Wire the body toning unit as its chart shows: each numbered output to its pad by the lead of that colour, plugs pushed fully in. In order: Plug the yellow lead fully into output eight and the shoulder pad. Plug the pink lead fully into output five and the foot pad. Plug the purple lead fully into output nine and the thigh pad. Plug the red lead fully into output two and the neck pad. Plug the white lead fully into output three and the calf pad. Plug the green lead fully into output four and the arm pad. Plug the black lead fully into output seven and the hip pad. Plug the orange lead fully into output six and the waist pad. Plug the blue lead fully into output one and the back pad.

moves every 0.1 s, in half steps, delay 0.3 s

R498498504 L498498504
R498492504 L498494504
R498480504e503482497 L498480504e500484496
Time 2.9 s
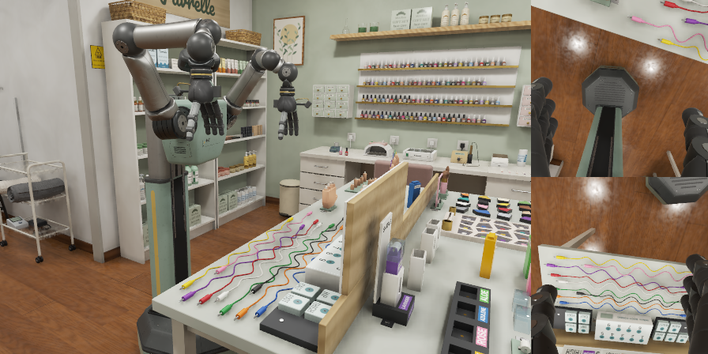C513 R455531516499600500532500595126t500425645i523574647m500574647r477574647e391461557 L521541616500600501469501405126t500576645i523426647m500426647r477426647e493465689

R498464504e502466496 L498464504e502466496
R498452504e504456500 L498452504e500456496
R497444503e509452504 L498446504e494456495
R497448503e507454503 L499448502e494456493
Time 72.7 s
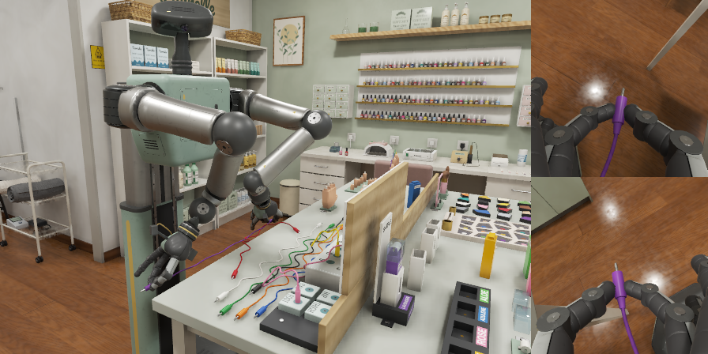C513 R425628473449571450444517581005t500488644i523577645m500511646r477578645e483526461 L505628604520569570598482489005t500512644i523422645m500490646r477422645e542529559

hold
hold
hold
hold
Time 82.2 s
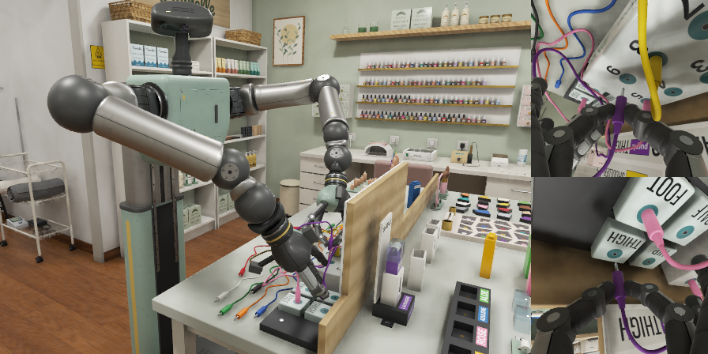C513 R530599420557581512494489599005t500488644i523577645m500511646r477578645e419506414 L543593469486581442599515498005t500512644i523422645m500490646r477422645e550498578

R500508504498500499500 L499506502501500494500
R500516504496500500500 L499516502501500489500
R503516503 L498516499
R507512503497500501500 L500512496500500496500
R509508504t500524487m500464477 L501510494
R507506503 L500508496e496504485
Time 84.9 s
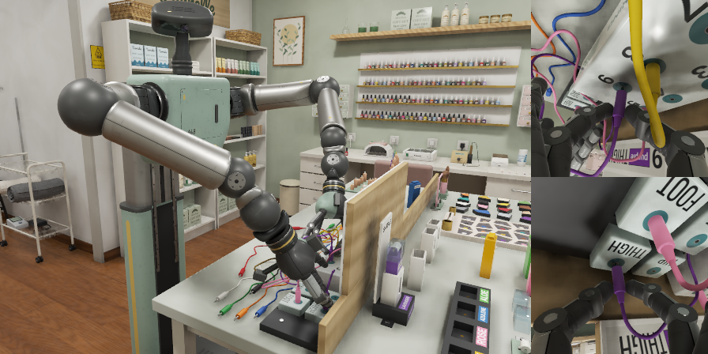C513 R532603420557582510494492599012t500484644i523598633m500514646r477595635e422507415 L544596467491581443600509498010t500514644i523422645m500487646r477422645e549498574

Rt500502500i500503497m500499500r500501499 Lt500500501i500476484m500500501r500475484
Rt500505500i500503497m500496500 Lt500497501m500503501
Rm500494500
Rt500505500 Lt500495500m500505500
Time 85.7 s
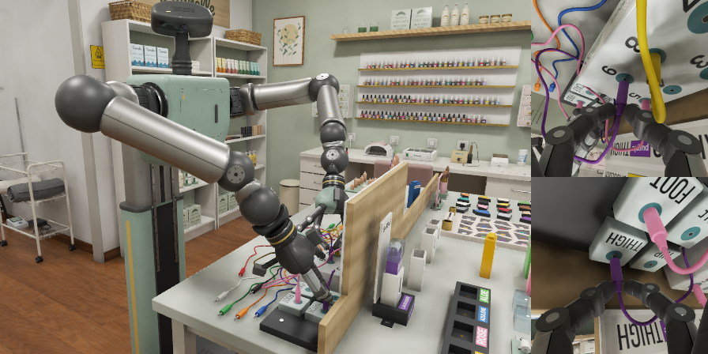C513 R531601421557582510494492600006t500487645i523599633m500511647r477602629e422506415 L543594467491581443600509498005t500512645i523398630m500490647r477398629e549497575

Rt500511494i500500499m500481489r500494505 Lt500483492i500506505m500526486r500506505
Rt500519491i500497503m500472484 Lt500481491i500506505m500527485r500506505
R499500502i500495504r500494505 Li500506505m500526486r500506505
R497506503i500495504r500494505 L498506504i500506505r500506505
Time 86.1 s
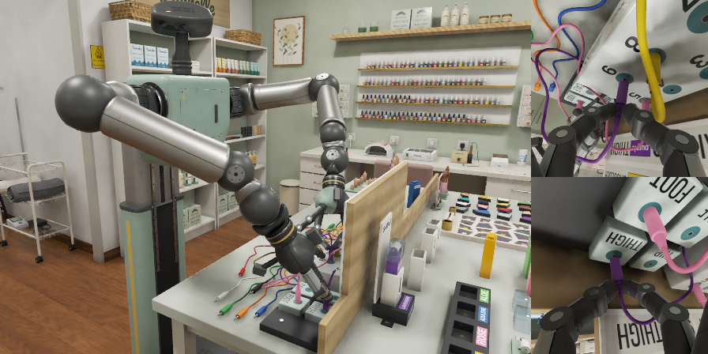C513 R531601421557582510494492599002t500488645i523598633m500508647r477602630e422506415 L543594467491581443600509498002t500511645i523400631m500491646r477399631e549497575

R495514502i500495503r500493505 L499514506i500507505r500507505
R493520501i500496503r500493505 L499520506i500507504r500507505
R493528501r500493504 L501526507
R494534499r500493504 L502532505t500483492i500505503r500505503
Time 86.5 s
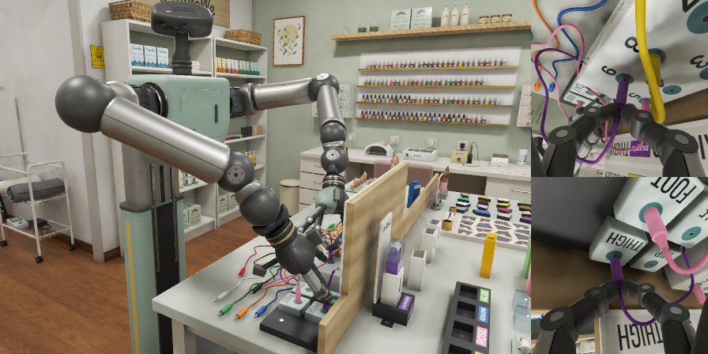C513 R531601421558581510494492600000t500490645i523593637m500508647r477595636e422507415 L543594467491581442600509498000t500510645i523406637m500491646r477406636e549498575

R492538498r500493504 L502536505i500507504r500503502
Rr500493504 L500534504
R490528502 Lr500502501
Li500503501r500501500
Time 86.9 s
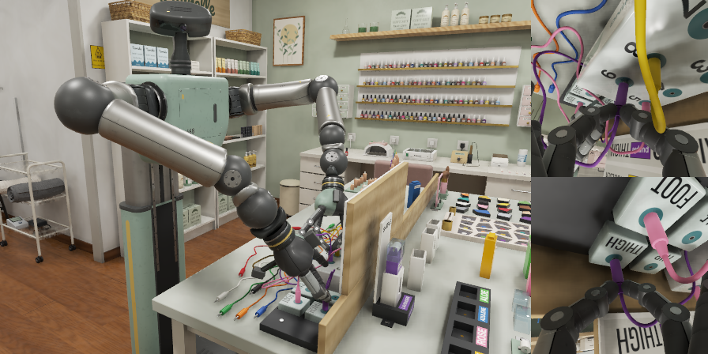C513 R531603421558581510494492600000t500491644i523589640m500509647r477586641e422508415 L543596468492581441600509498000t500509644i523413641m500491646r477413641e549500575

hold
Rm500473485r500498501 L498526505i500502501r500501500
R495520502t500510495i500503498m500481490r500504497 L498518504t500490496i500495497m500519491r500496498
R495510502t500499499i500504497m500496497r500513492 L498508504t500501499i500486492m500504497r500488492
R492502503t500491501i500511492m500507500r500514492 L498496508t500509501i500482489m500493500r500487491
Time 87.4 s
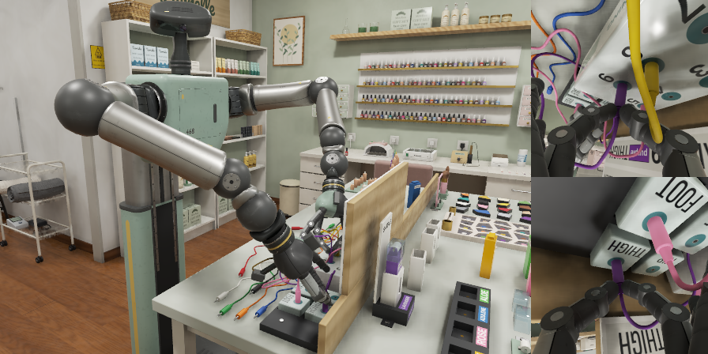C513 R531603421559580510494492600000t500491644i523589640m500509647r477581644e422509415 L544596468492580441600509498000t500509644i523420644m500491646r477415642e549500575

R488492501t500490501m500509500r500513491 L500482513t500511501i500487491m500492500r500490492
R477480496t500490501i500509493m500509500r500512490 L506466520t500511501i500488491m500491500r500491493e501472518
R470466493t500494500i500507494 L508452526t500506500m500495500
R468464483t500498500i500504496m500502500r500507495 L517450525t500502500m500499500
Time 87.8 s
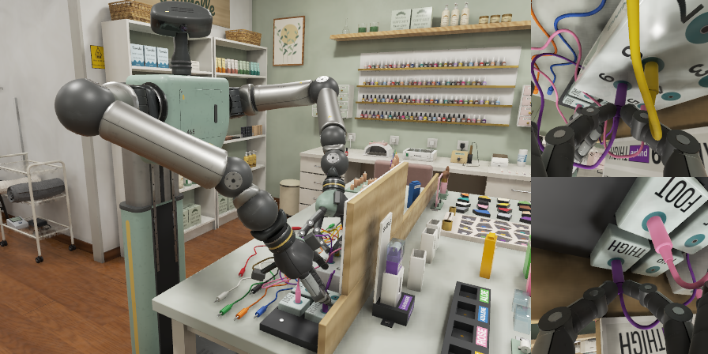C513 R531603420557581510494492599007t500487644i523594637m500512646r477592637e421508414 L544596468491581443600509498007t500512644i523406636m500488646r477405635e550498576

R472468470i500503497 L524452524
R475466458t500501500m500499500e478486499 L524454533503492503500t500499500
R474464460500496500500e476480500 L514462546506484505500
R469466486495488502500 L498476556508476506500
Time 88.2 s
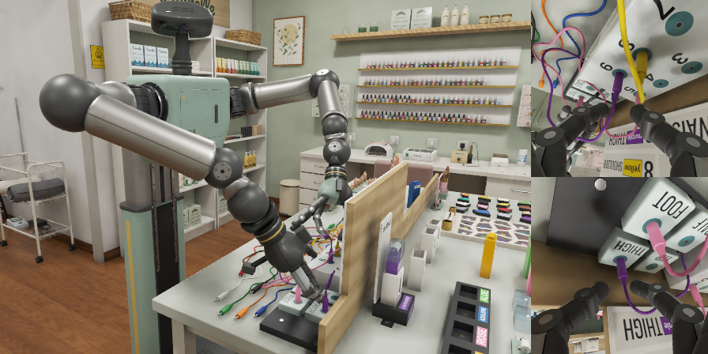C513 R524597417557581510495492600021t500480645i523601631m500519646r477603629e413505414 L547586473491581443600509498021t500520645i523397629m500482646r477397629e550491583

R462474516490478508500 L486492564512468508500
R463482542489472510500 L481498566513466510500e498482528
R467490553489470510500e500496500 L482502564513466510500e497480525
R471494555486468511500e504498500 L482504562513466510500
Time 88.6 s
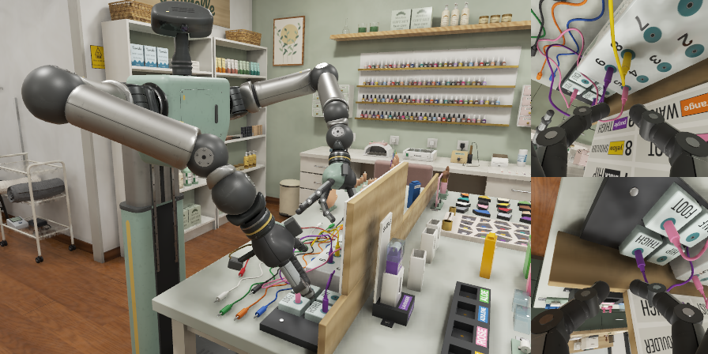C513 R518590411555582512488494599019t500481645i523603629m500518646r477603629e407501414 L549580483496584446598513513019t500519645i523397629m500483646r477397629e550486592

R470496557486468511500 L482502562514466508500
R473492558486468511500 L480500563514466508500
R472492557488468512500 L480500563511468509500
R472492557488468512500 L482502562511468509500
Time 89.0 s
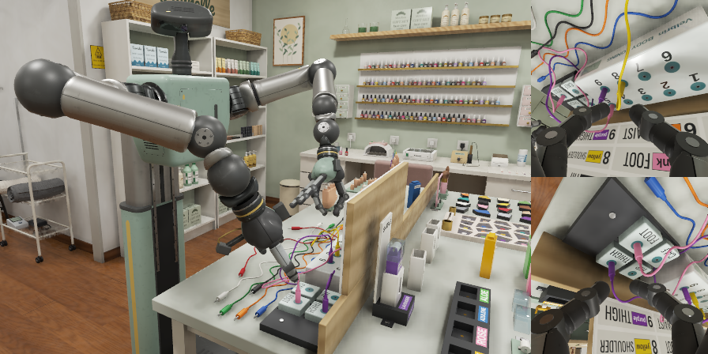C513 R511588422545588515466501594019t500481645i523603629m500518646r477603629e407499414 L545580497503589454590518539019t500519645i523397629m500483646r477397629e549483598

R471492559489470510500 L482502562514466508500
R470492557489470510500 L481500562514466508500
R470494557488468512500e530472507 L481500562513466510500e494486513
R471494559488468512500e535470510 L482502564513466510500e494486513
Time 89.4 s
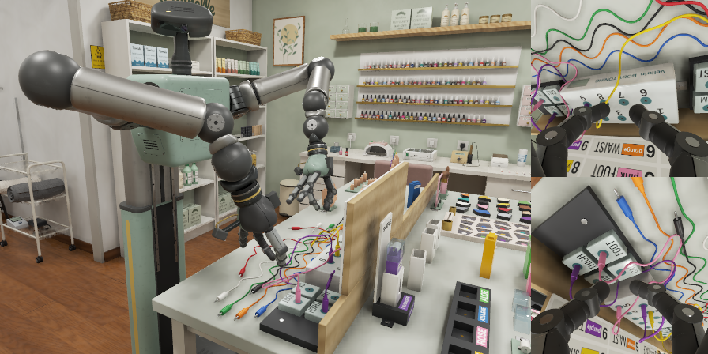C513 R505587434534593516444506582019t500481645i523603629m500518646r477603629e409495415 L541581510507593463576519562019t500519645i523397629m500483646r477397629e549481603

R470492561486468511500e537472510 L482502564513466510500
R471492559486468511500e539474511 L482502564513466510500
R471492559489468510500e540474514 L482502562514466508500
R469494558489468510500 L482502562514466508500
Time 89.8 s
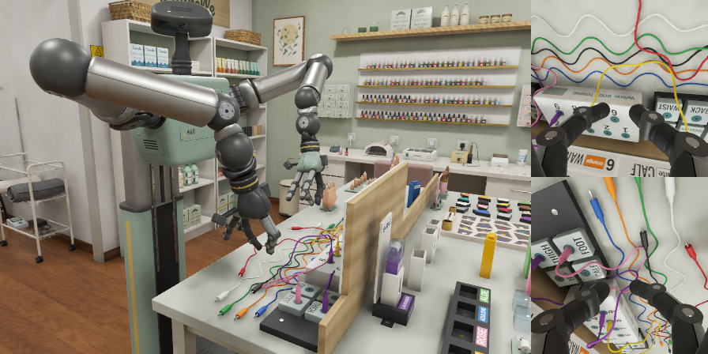C513 R498586446522596514426507566019t500481645i523603629m500518646r477603629e415490416 L537581524509596475556516581019t500519645i523397629m500483646r477397629e547478607

R469494558488468512500 L482502562513466510500
R469498558488470512500 L483504561513468510500
R471504559488468512500 L483510561513466510500
R470522557489470510500 L483524561514466508500
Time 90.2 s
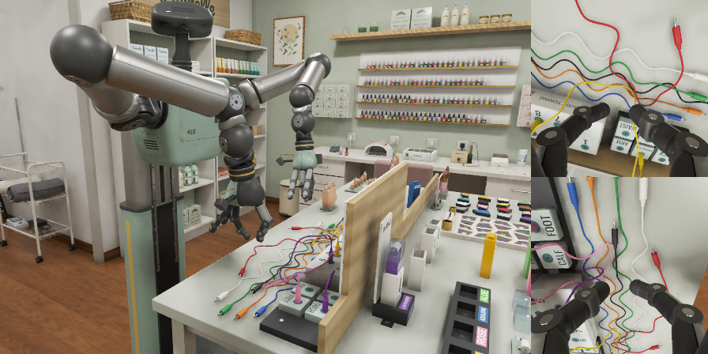C513 R491584459512599509411506545019t500481645i523603629m500518646r477603629e424484420 L533582537507599486532511594019t500519645i523397629m500483646r477397629e546477612

R473538549490474508500 L484540554512470508500
R482550534493482506500 L489554539508480506500e516548503
R490558517497490503500 L493562521505488504500e520556496
R496560505 L497562507
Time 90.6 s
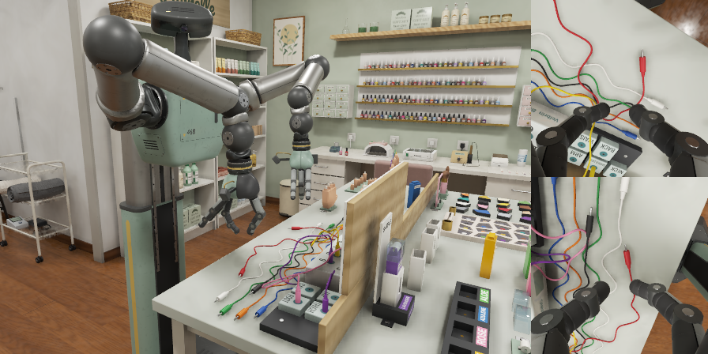C513 R485588471502600502403502524019t500481645i523603629m500518646r477603629e438482425 L530586551503600497507503600019t500519645i523397629m500483646r477397629e547481616

R498558499e523534502 L497560501e517552488
R498552499 L496554498e514558493
R497544501 L497546501e510548493
R497524501 L499526502
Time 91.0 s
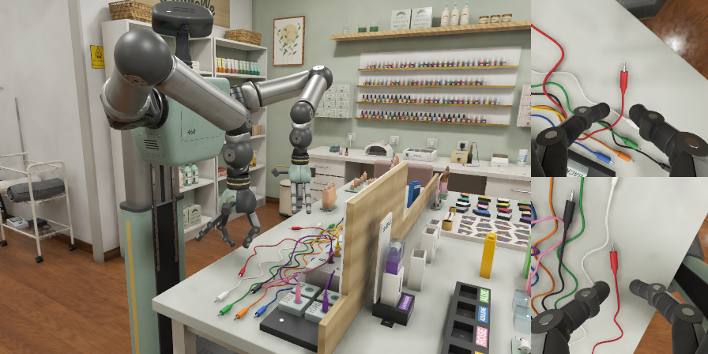C513 R483600474500600499401500517019t500481645i523603629m500518646r477603629e445489426 L529599555500600500499500600019t500519645i523397629m500483646r477397629e551492614

hold
hold
hold
hold
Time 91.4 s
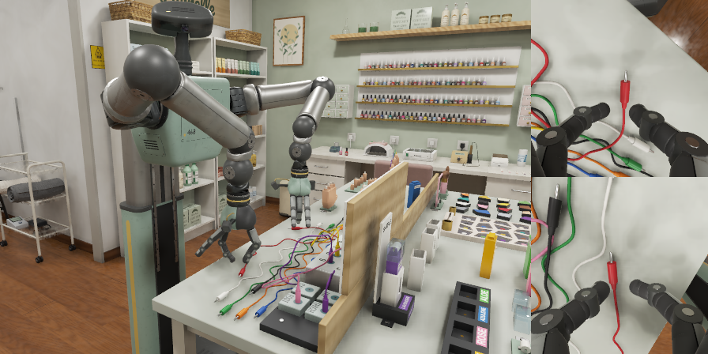C513 R483608474500600499401500517019t500481645i523603629m500518646r477603629e447493426 L529607555500600500499500600019t500519645i523397629m500483646r477397629e552498613

hold
R500500500 L496500498
hold
hold
hold
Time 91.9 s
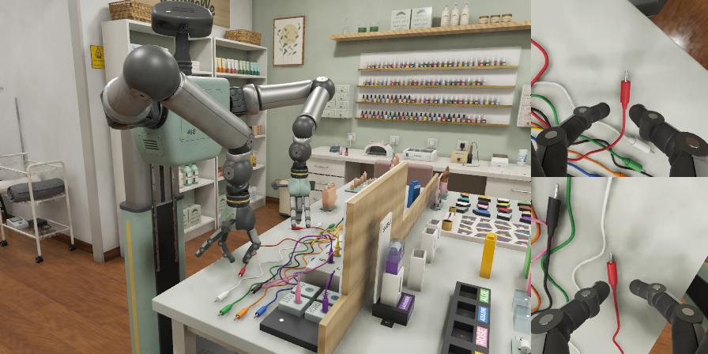C513 R483608474500600499401500517019t500481645i523603629m500518646r477603629e447493426 L529607555500600500499500600019t500519645i523397629m500483646r477397629e552498613

R499512502500502500500e503524497 L499512502500496500500
R502524505e505542494 L498526504500492500500
R500528504500502500500e506540496 L498528504500492500500
R501524503500502500500 L497524501
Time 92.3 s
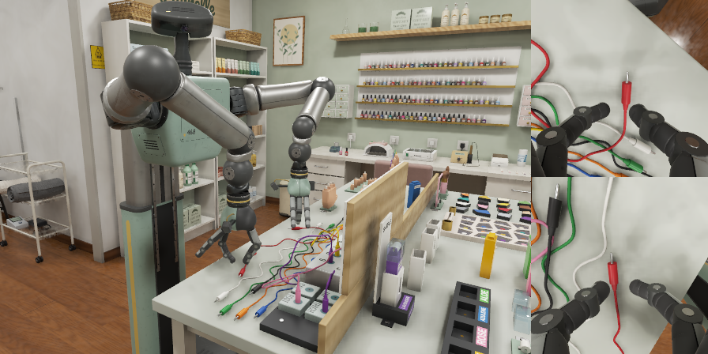C513 R483608474500600499402500517019t500481645i523603629m500518646r477603629e448495425 L529608554500600500499500600019t500519645i523397629m500483646r477397629e552499613

R498520504 L497520501
R497516501 L497516501
L497508501
R497504501
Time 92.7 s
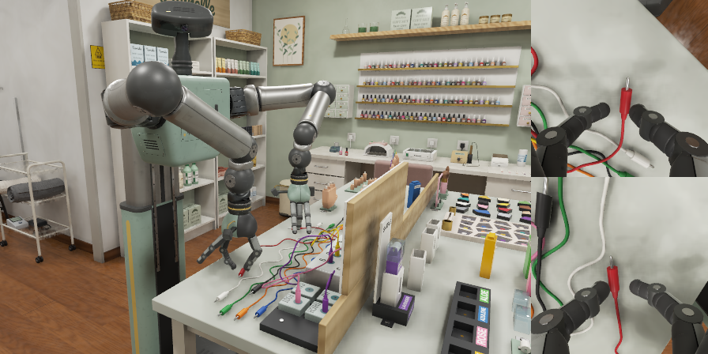C513 R484614475500600499402500519019t500481645i523603629m500518646r477603629e449501425 L529614555500600500494500600019t500519645i523397629m500483646r477397629e553503612

hold
Lt500501501
hold
R498500499 L498500499
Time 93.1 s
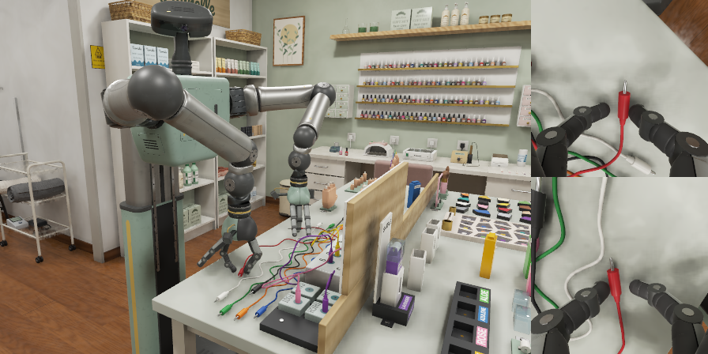C513 R484615475500600499402500519019t500481645i523603629m500518646r477603629e449502425 L529615555500600500494500600018t500519644i523397629m500483646r477397629e553503611

R498498499t500503499i500497503m500494498r500498501 L498498499t500500501m500501501
Rt500504499i500494505r500495504 Lt500496500m500504500
R497498501r500494505 L497498501t500495500
Ri500494505r500494505 Lt500495500m500506500
Rt500499501i500505496m500503502r500504497 Lt500495500
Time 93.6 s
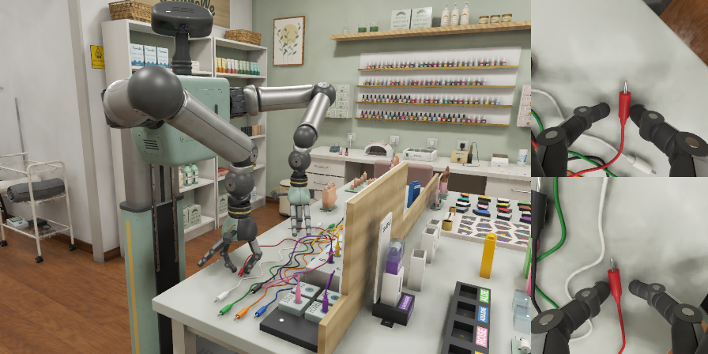C513 R484615474500600499402500519014t500483644i523601631m500514645r477600631e449502425 L529615555500600500494500600018t500519645i523397629m500483647r477397629e553503611

Rt500502501m500500502 Lt500497499i500501501m500505498r500501501
R497498501 Lt500495498i500504504m500507497r500504503
Rt500504501i500502498m500497501 Lt500495498i500506505m500507497r500506505
Rt500501500m500498500 Li500506505m500506498r500506505
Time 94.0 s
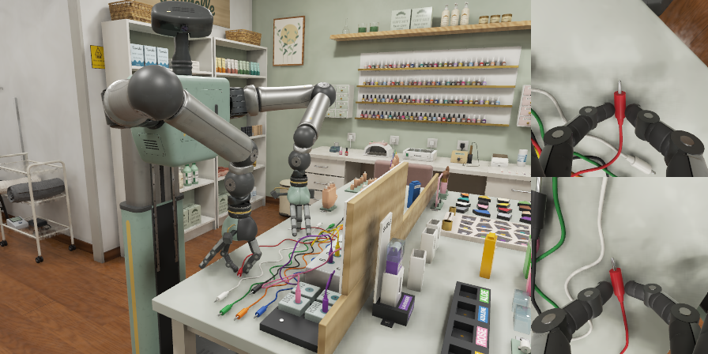C513 R484615475500600499402500519012t500484644i523601631m500514646r477600631e449502425 L529615555500600500494500600008t500514645i523397629m500488647r477397629e553503612

Rt500504499i500497502m500493498r500498502 Li500505504r500506505
Ri500494505r500495504 Li500506504r500506505
Rt500505498i500494505r500494505
Ri500494505r500494505 Li500504503r500501501
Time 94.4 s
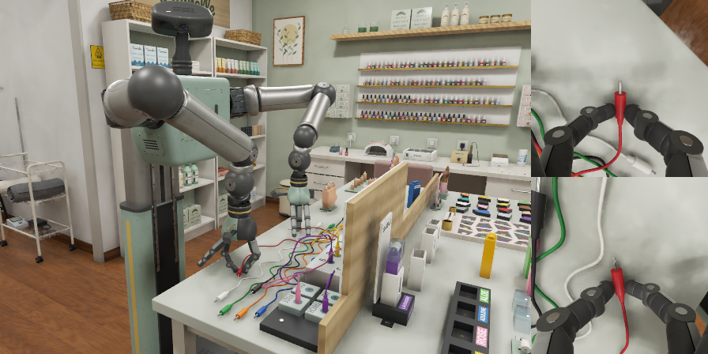C513 R484615475500600499402500519008t500486645i523602630m500512647r477602630e449502425 L529615555500600500494500600007t500513645i523403634m500489646r477404635e553503612

Ri500494505r500494504 Li500505503
Ri500493505
Ri500496503r500497502 L499498502500502500500
R491498496500508500500i500499500r500495503 L499498506500512500500
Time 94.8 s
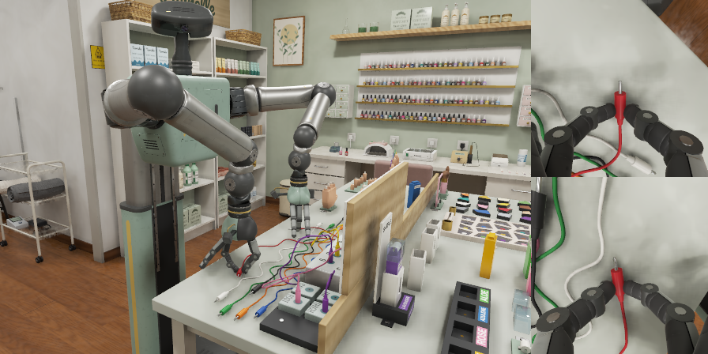C513 R484615475500600499402500519006t500487645i523595636m500511646r477595635e449502425 L529615555500600500494500600007t500513645i523409638m500489646r477407637e553503612

R484498493500514500500i500499500r500495503 L498498510501524498500e499512511
R479498488500518500500 L496498514501532498500i500501501e499520522
R477498487500522500500i500496502r500497502 L498500514500536500500e498512519
R475498488500522500500 L500500515500536500500
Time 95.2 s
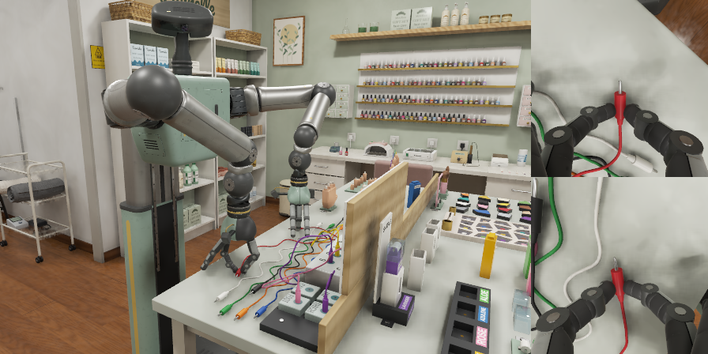C513 R482615474500600499403500524006t500487645i523591638m500511646r477589639e447502424 L529614556500600500504500600007t500513645i523413640m500489646r477407637e553504613

R475500488500522500500 L498498514498536499500
R475500487500522500500 L498498514500536500500
R477498487500522500500 L498498514501534498500
R477498487500522500500 L497500516501534498500
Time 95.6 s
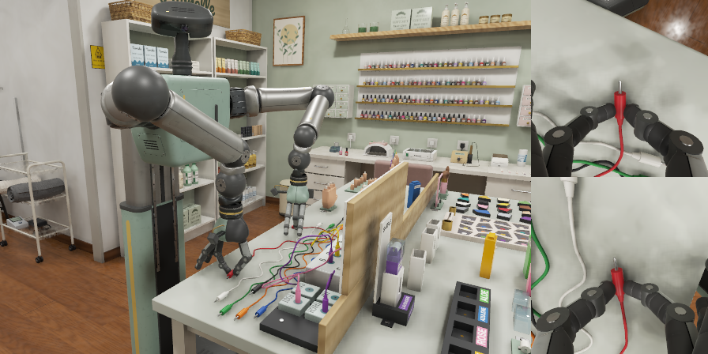C513 R477615471500600500408500540006t500487645i523587640m500511646r477587641e442502421 L529615559500600500531500595007t500513645i523413641m500489646r477407637e552506618

R475500487500522500500e462520483 L497500516500536500500
R475500487500522500500e463522485 L500498515500536500500e495516524
R475498487498522499500 L498498514500536500500
R475498487497522501500 L497500516500536500500
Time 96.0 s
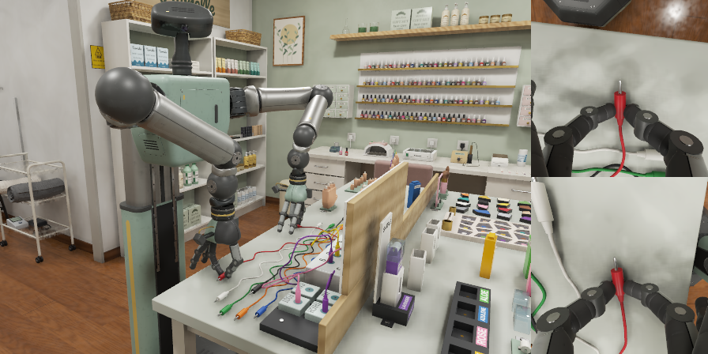C513 R473615468500600500416500555006t500487645i523587640m500511646r477586641e435505418 L528615562500600500555500584007t500513645i523413641m500489646r477407637e552505621

R474498486497520503500 L499498517503536499500
R472500485496520505500 L498498519504534500500
R471500482495520506500 L498498519505534502500
R468500483493518510500 L498498523509534504500
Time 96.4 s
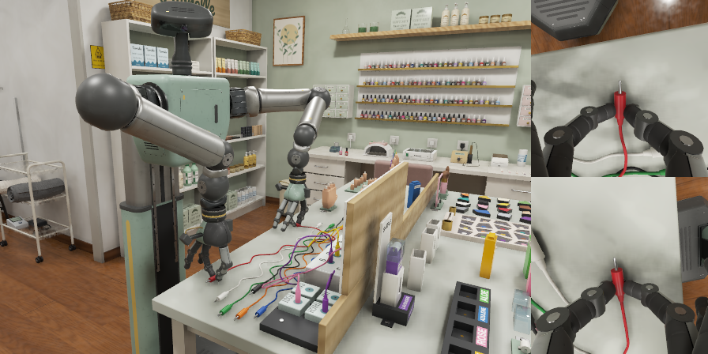C513 R467615465499600498426500567006t500487645i523587640m500511646r477586641e429506416 L528615566500600500576500565007t500513645i523413641m500489646r477407637e551508625

R470498484492516512500 L499500526512532503500
R470498484490514513500 L498500528516530503500e508488477
R468500483489514515500 L497500530518530504500e509488471
R468500483489514515500e526488510 L497500530517530506500e509490471
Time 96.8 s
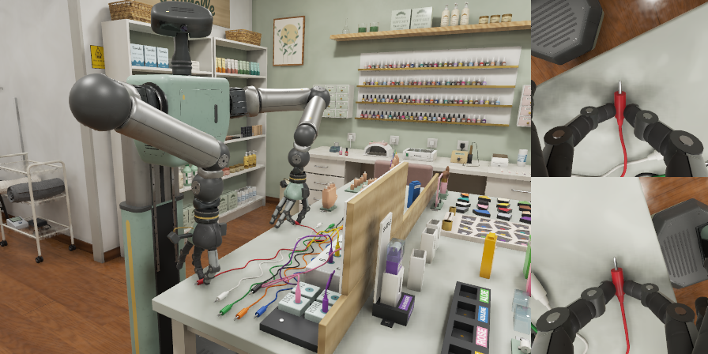C513 R461615461492599494436499577006t500487645i523587640m500511646r477586641e428506416 L528614571498600507590498544007t500513645i523413641m500489646r477407637e551507625

R468500483490514513500e524486509 L497500531517530506500e506484463
R469500481490512513500 L497500531518532504500
R469500481489512515500 L497500531518532504500
R474500486492510514500 L495500531518528504500
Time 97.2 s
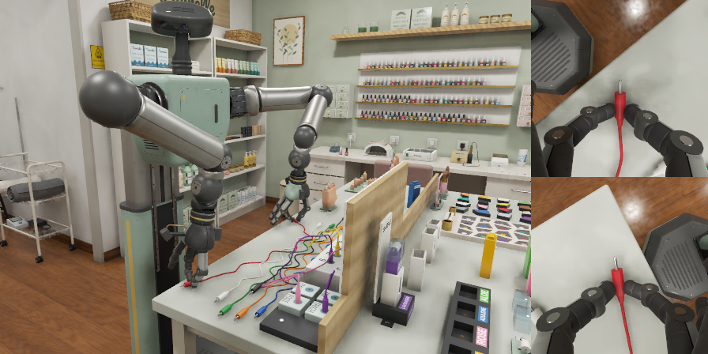C513 R454615457481597488445500583006t500487644i523587640m500511646r477586641e432504417 L528615577498598520598498522007t500513645i523413641m500489646r477407637e552504619

R478500490493508510500 L496500527516524503500
R489500495496506505500 L497500516510514502500
R496500500 L497500507504506502500
hold
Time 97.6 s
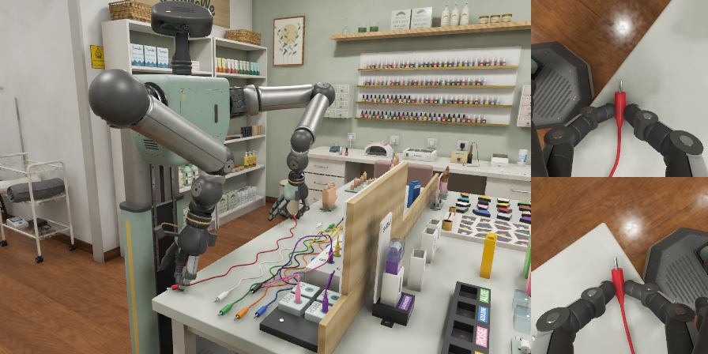C513 R448615453471594484451500587006t500487644i523587640m500511646r477586641e435504418 L528614584501595533600499500006t500513644i523413641m500489646r477407637e553503612

Rt500503499r500501499
R497500503i500502499m500496498r500502499 L497500503
R490500507499500502500r500503498 L490500507503500499500
R482500511498500504500i500503499r500503498 L482500511
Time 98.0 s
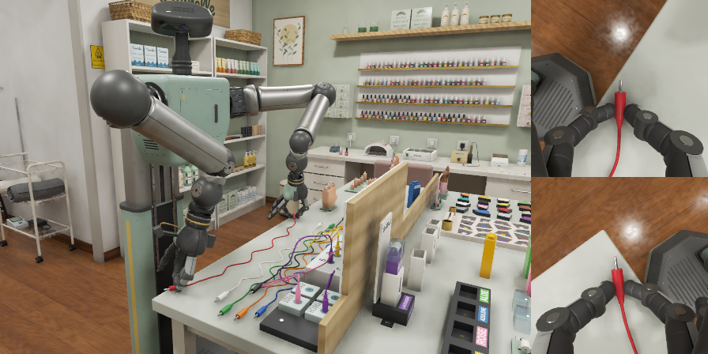C513 R448615453470594483453501588006t500487644i523587640m500511646r477586641e435504418 L528614584501594534600500497006t500513644i523413641m500489646r477407637e553503611

R478500514498500504500i500502499 L476500513504500500500
R478500514497500503500 L476500513505498498500
R484502510487500500500e544498518 L481502507507498490500
R492504507477500498500e583488540 L490506502509500480500e503502418
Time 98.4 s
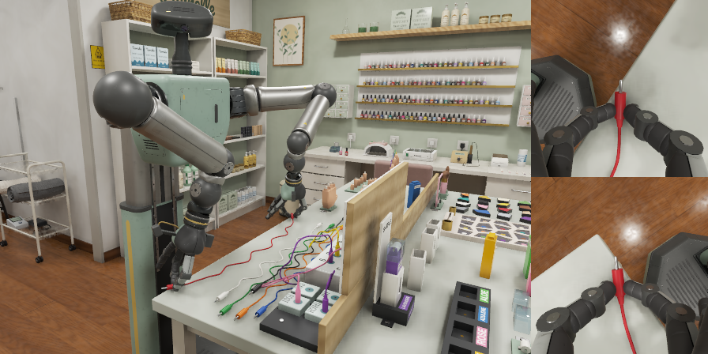C513 R445615455468593482453501588006t500487644i523590639m500511646r477589639e437505419 L525614586501593536600499497006t500513644i523413641m500489646r477407637e553504610

R498508505473502501500e605492559 L494510499513500475500e498494385
R500512504472504505500e612502573 L495512498516498474500e487500369
R500516504471504511500e608512582 L495516498523494480500e480510370
R501518503475506517500e596520584 L497520497526494486500e468518382
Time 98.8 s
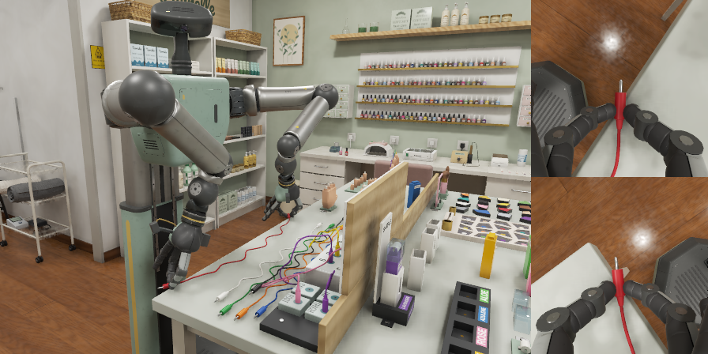C513 R443615456468590469453513587006t500488644i523590639m500511646r477590639e452503426 L523615587513589543599487497006t500513644i523413641m500489646r477407637e554504593

R501518503480508524500m500494499e576520579 L497520497529494494500e466518396
R501516503485508528500t500503500i500499501m500493498r500499501e562520572 L499518497531492499500e465518414
R502516501487508529500i500498501r500498501e551524567 L498518499530490501500e462522423
R500516500488508527500i500497502r500497502e539534555 L498520499530490503500e460524429
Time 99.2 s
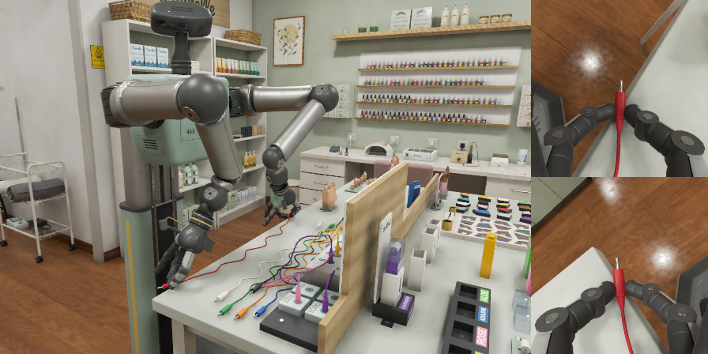C513 R444616457457577453454525585007t500487644i523590639m500512646r477590639e473505444 L523616587522577560597475497007t500513644i523413641m500489646r477407637e547506567

R500518500488508525500 L498520499529492504500e469540448
R497516501491508524500 L497518501524492505500e484552473
R497516501496506514500 L497518503514494504500
hold
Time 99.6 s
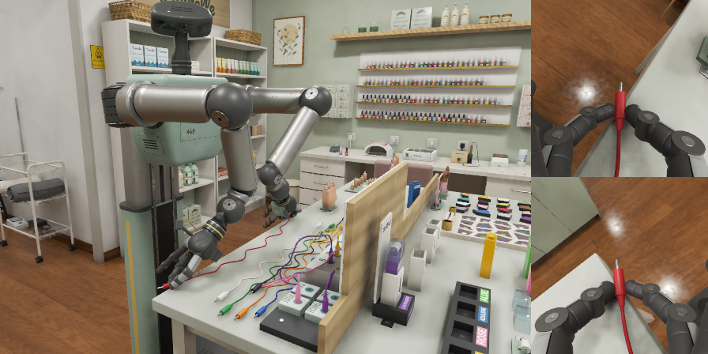C513 R444617456440560448453526584007t500487644i523588640m500512646r477588640e482511458 L523616586519560578596474497008t500514644i523413641m500489646r477407637e539510551

hold
Rt500506498m500490496r500501500 L498514505498500505500t500493498i500499499m500510496r500499499
Rt500514495i500501499m500478490r500501499 Lt500485495m500521490
R496512500t500522489i500499500m500467480r500498501 Lt500477490i500501500m500532481r500501500
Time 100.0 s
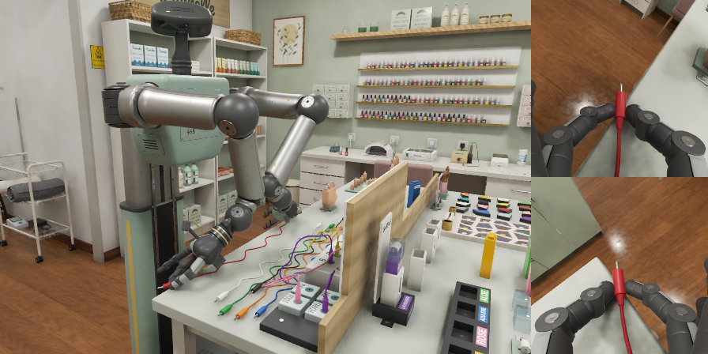C513 R444617457435555447453527584007t500487644i523587641m500512646r477587641e484514461 L523616586517555582596473497008t500514644i523413641m500489646r477407637e537514549

Rt500525487i500497502m500464477 Lt500475487i500504502m500535477r500501500
R496510500i500494503r500495503 L498512504i500506503m500535477r500501500
R498494499i500493503r500494503 L499498502i500506503r500499500
R506476496i500495502 L504480500i500505503e505468504
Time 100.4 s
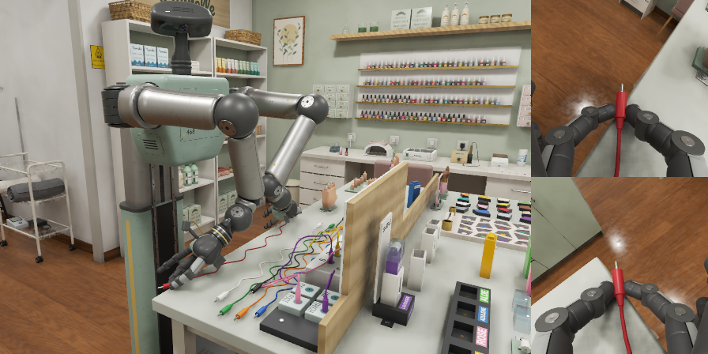C513 R444617456435555447453527584005t500487644i523586641m500510646r477586641e484514461 L523616586518554582596474497005t500513644i523414641m500490646r477411640e537514549

R527450490503502497500t500521489i500496502m500467480r500496502 L523454488495498502500t500476488i500504502r500498498e500434504
R547436489505502494500t500520490m500469481r500496502e489422491 L539440476491500500500e505416513
R566444500510502483500t500521490i500498501m500468481 L548446471480500500500r500503501e512412536
R578456512515502472500m500467480 L550458472470498499500r500506503e521414560
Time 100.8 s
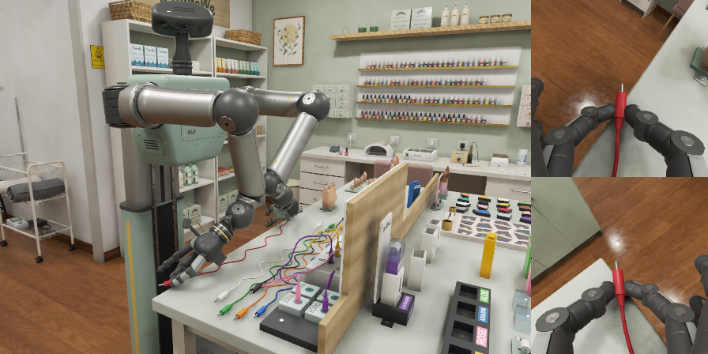C513 R447612455435556449454525585005t500488643i523580644m500511646r477581644e483508459 L525612585516556581597475498005t500513643i523420644m500490646r477412640e538507550

R583464520517502468500 L550466472465498499500r500507504e521422574
R585466521518502466500t500523489m500466479 L552468473463498499500r500507504e519428583
R583466520516502465500t500523488m500466478 L551470475463498499500
R581466520516502465500m500465478 L549470474465498499500
